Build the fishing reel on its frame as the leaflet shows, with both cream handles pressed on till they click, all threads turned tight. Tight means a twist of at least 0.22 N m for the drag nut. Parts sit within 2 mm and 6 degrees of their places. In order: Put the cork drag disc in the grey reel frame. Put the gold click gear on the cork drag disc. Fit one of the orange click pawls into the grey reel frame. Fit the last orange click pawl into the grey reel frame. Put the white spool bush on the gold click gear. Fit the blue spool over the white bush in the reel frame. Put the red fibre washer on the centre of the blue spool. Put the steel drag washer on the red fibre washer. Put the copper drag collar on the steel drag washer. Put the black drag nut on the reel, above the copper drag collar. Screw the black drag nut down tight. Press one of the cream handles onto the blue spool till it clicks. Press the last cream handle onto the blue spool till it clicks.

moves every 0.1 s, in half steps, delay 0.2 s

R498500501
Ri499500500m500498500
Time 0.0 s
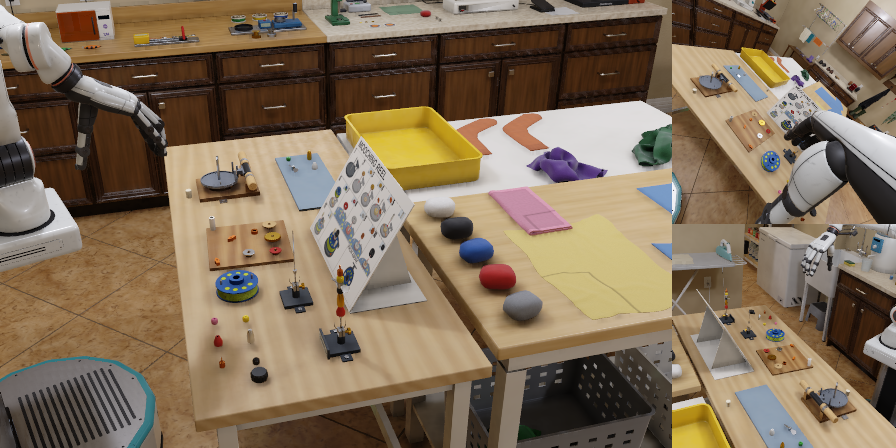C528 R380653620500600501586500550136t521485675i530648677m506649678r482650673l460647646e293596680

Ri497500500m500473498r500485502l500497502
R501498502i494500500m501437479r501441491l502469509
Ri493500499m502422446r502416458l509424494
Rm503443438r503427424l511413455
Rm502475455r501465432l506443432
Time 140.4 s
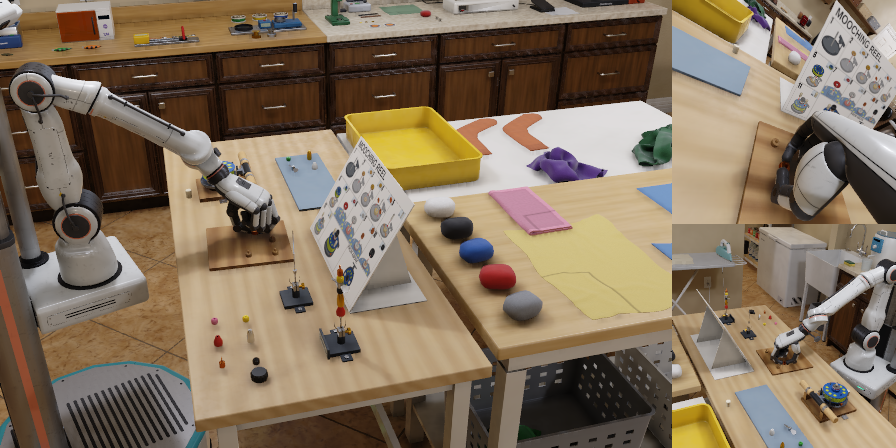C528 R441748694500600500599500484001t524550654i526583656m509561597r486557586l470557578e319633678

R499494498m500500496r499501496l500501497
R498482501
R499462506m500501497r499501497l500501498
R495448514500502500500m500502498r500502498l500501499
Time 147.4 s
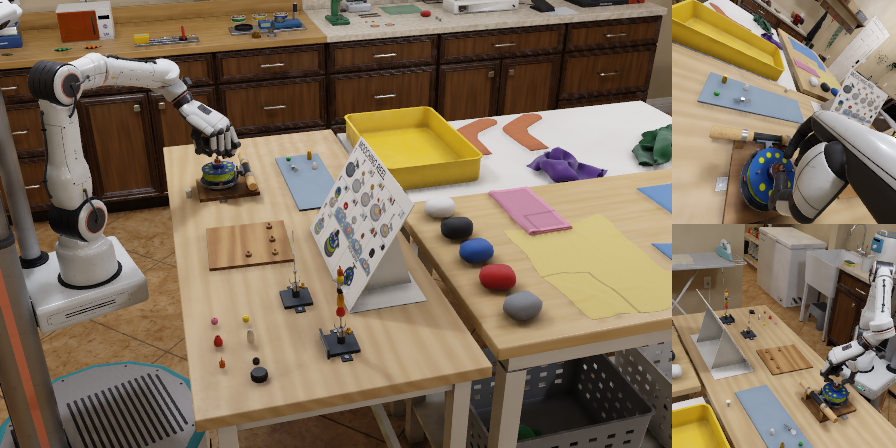C528 R408722770499600503596502470014t524541654i524592656m509561605r486557594l469556584e330633684

hold
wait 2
Rt500496506i499506508m499500507
Rt500481518i500523519m498507532
Rt500460522i504542521m498539562
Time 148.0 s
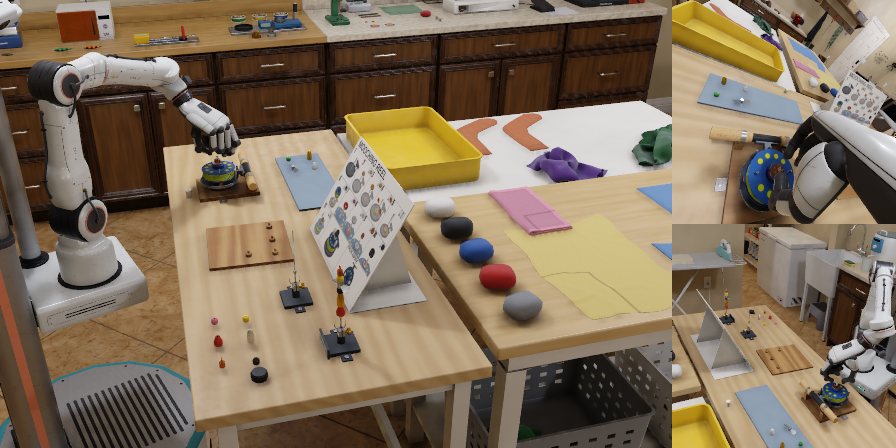C528 R408721769499600503596502471014t524541654i524592657m509561605r486557594l469555585e330633683

Rt500453515i505547511m499572563
Rt498462503i507528502m501572539
Rt497480498i507514498m502552511
Ri505505499m502525500
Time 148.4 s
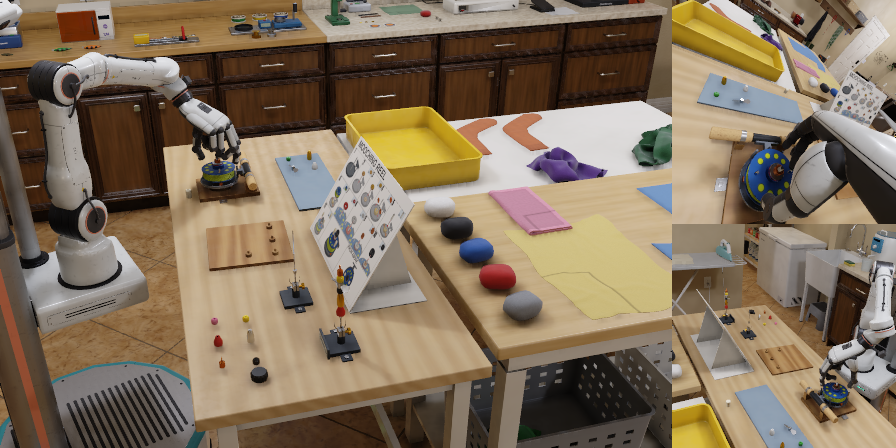C528 R408722769499600503596502471108t524497678i528641679m507612674r486557594l469555585e330633683

hold
Rm500504500
hold
R500494497t500507501i500497501m500496500
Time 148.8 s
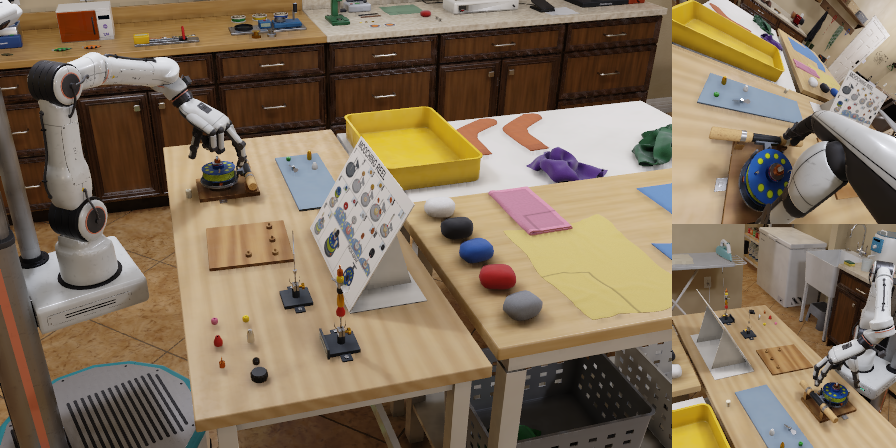C528 R408722769499600503596502471136t521484675i534649677m509649677r486557594l469555585e330633683

R497476490502504499500t500511501i500492501m500490500
R495460476502508499500t500513501i500489501m500488500
R490466450500512500500t500513500i500488500m500487500
R486484425498514501500t500512500i500489500m500487500
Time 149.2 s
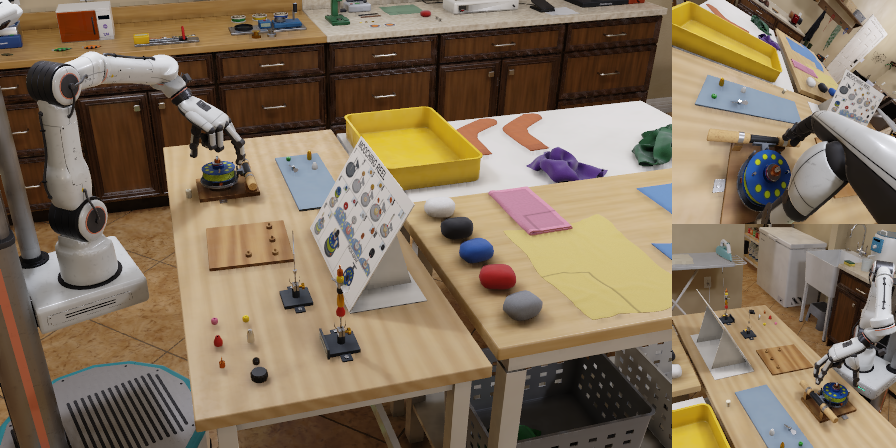C528 R408717767500600503595501468124t522495676i533640678m509640678r486557594l469555585e329633681

R481498406498516501500t500512500i500489500m500488500
R479504393498518501500t500514500i500489500m500488500
R487506390500520500500t500513500i500489500m500488500
R494506386498520501500t500511500i500489500m500488500
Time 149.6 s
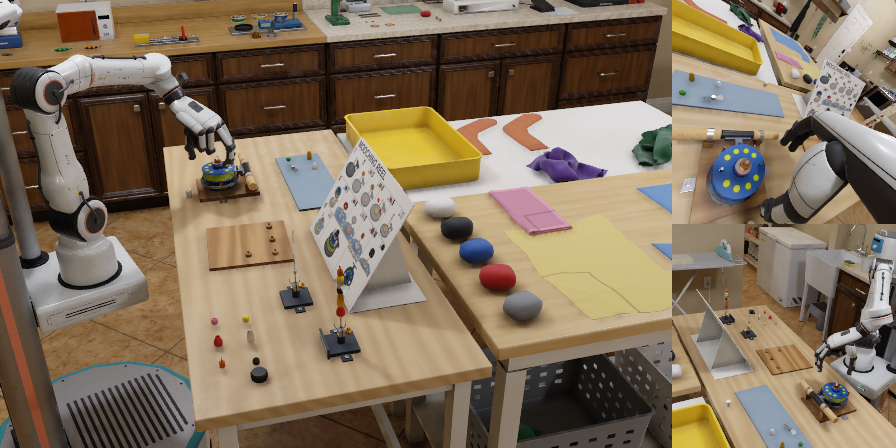C528 R404715749500600504590502457094t522510677i533626678m509625678r486557594l469555585e321634668

R507504390497520500500t500510500i500489500m500488500
R515502388496520501500t500509500i500489500m500488500
R524500389496520501500t500509500i500488500m500489500
R533498392497520500500t500507500i500490500m500495500
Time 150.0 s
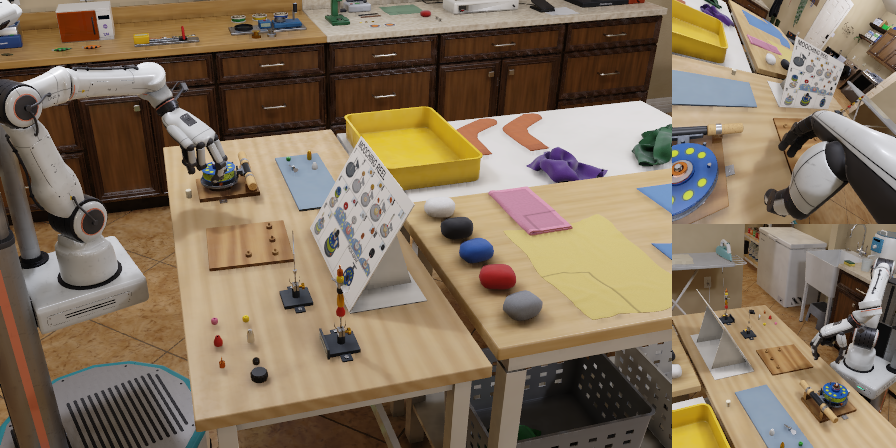C528 R405716725500600504583502444066t522524677i533612678m509610678r486557594l469555585e310638657

R543496395497520500500t500502500i500494500m500496500
R553494397497520500500t500502500i500497500
R559494402496520498500t500504499i500497499m500496499r500500499l501500499
R561496411496520498500t500501500i500499500m500499500r500501500l501500500
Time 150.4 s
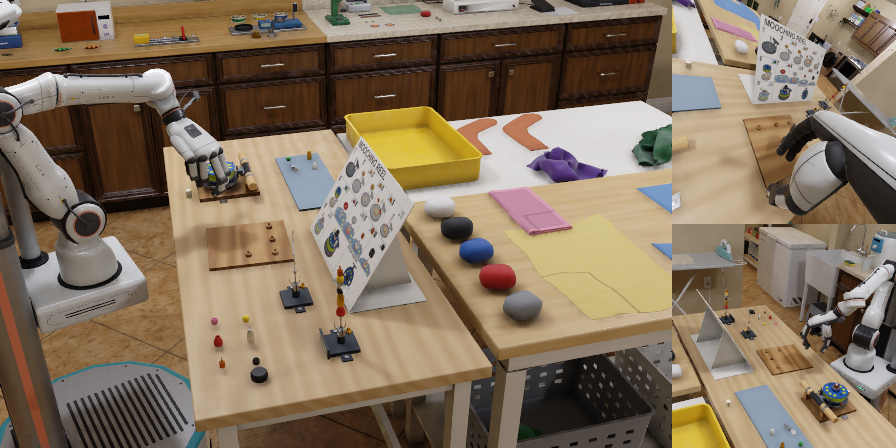C528 R413716703500600505574504433052t522529677i533603678m509603678r486557594l469555585e300639661

R551506429496516498500
R539516445496514498500r500500501
R521524469496510498500
R510524487496506498500
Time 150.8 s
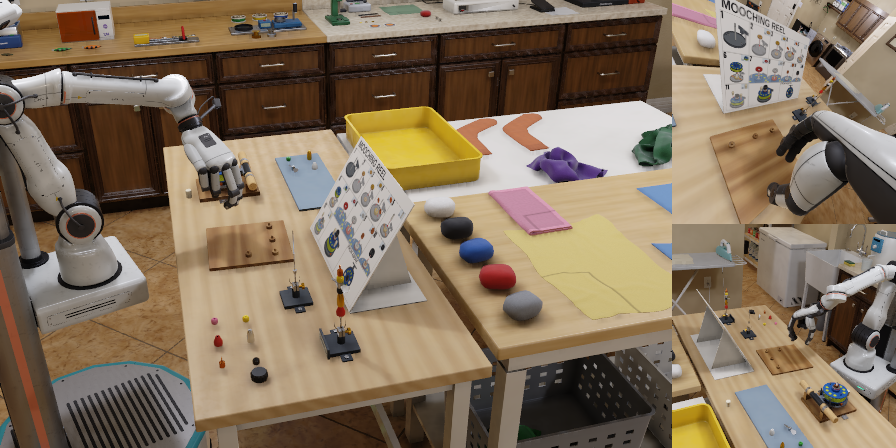C528 R424717687500600505565504424050t521531677i533602678m509602678r486557594l470555585e303637671

R503520498
R502514499499502498500
R502508499499502498500
hold
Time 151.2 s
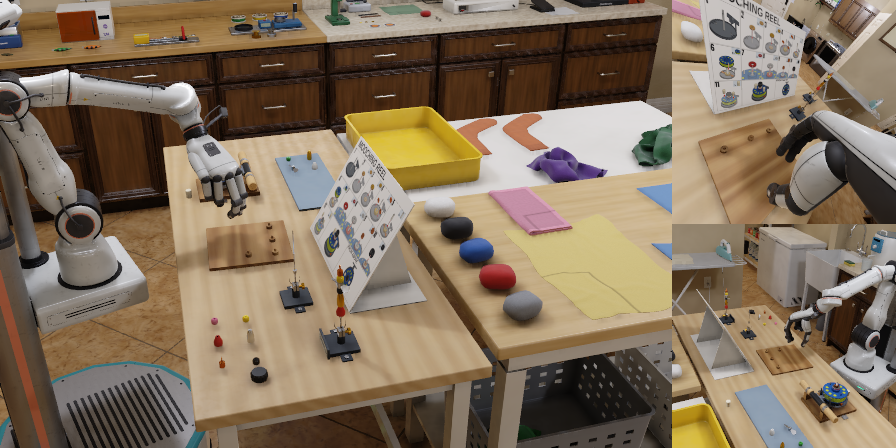C528 R425721686500600504563502422050t521530677i533602678m509602678r486557594l470555585e305636672

hold
hold
B502504500
B505516500
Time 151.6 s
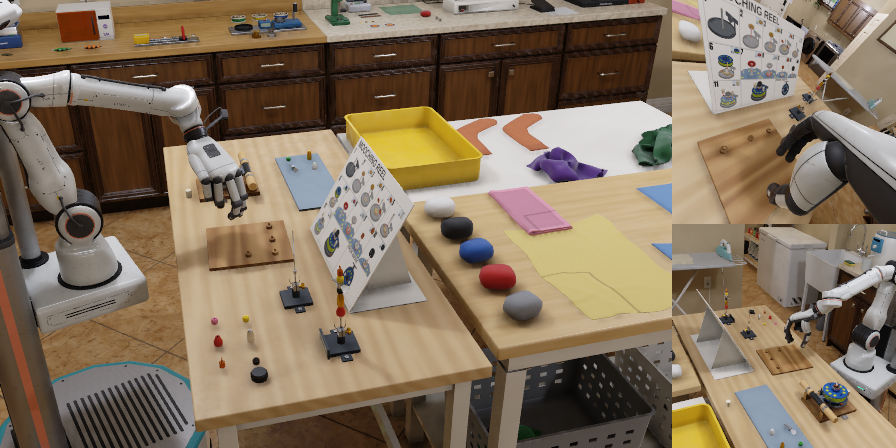C528 R425722685501600503563502422050t521530677i533602678m509602678r486557594l470555585e305636672

B510530500
R498498507 B513538500
B512535500
B507522500
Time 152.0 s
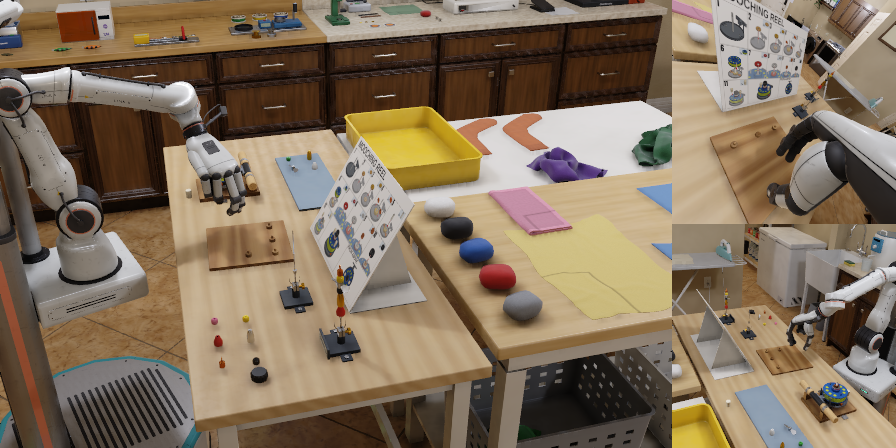C528 R423722697501600503563502422050t521530677i533602678m509602678r486557594l470555585e303636683

hold
hold
hold
hold
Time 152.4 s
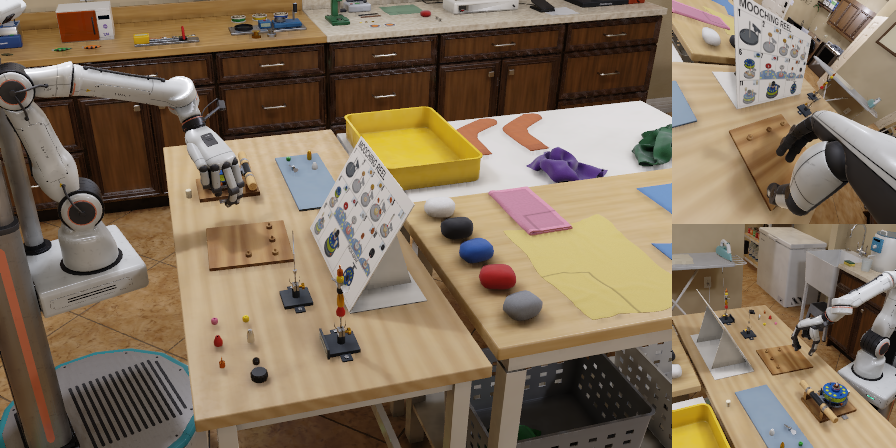C528 R422722703501600503563501422050t521530677i533602678m509602678r486557594l470555585e302636689

hold
hold
hold
R505498471
R512496440
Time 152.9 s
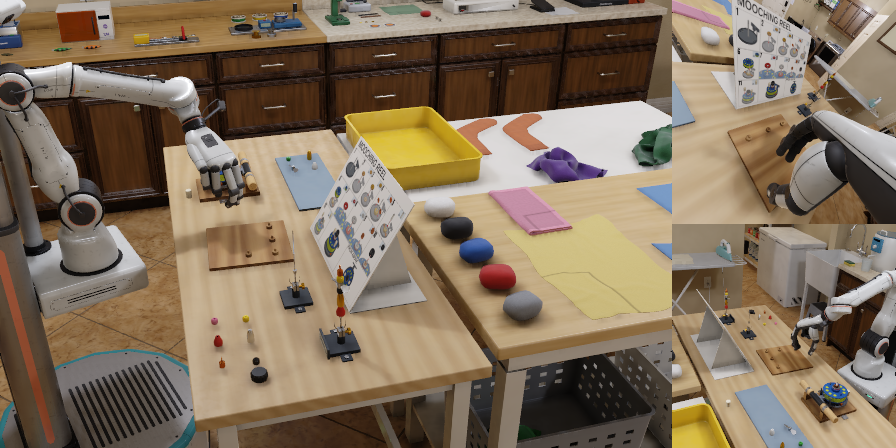C528 R422722703501600503563502422050t521530677i533602678m509602678r486557594l470555585e301636688

R518494414
R519494403
R520494397
R520494394
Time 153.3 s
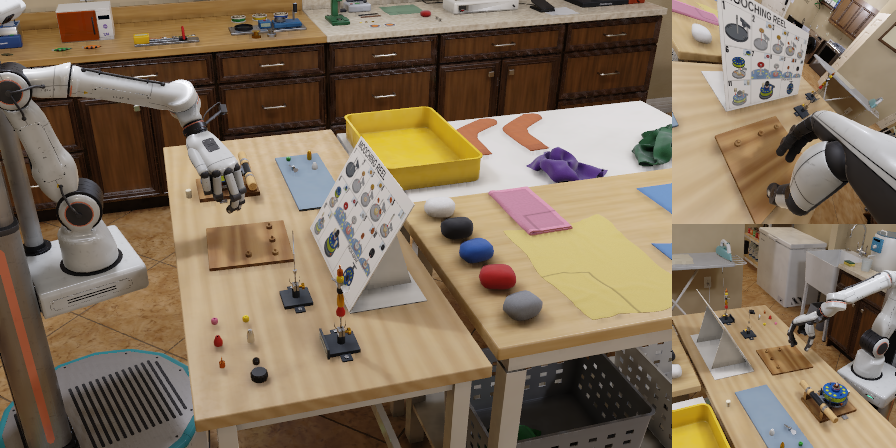C528 R425721689500600504563503422050t521530677i533602678m509602678r486557594l470555585e300636694

R520494394494500499500
R520496397
R521496396
R520498394
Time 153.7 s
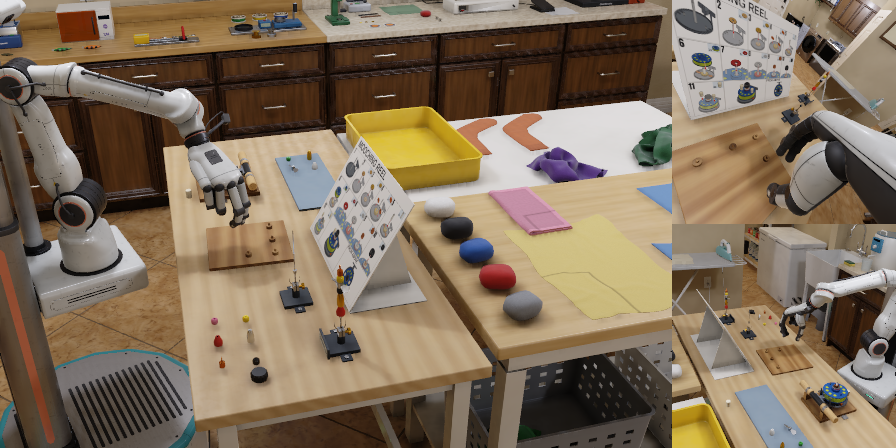C528 R429720667500600504563503423050t521530677i533602678m509602678r486557594l470555585e305635700

R520500397
R520504397
R521504396
R520506397
